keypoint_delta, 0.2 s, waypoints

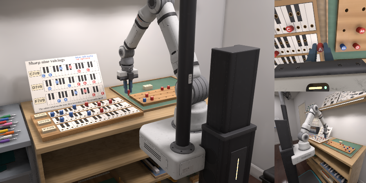R -61 491 1432, 1 100 -1, 87 0 49, 17. Base. Camera 586, -1 33 94, 100 2 0

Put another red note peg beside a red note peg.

R465500462514500508484500491 B500500500
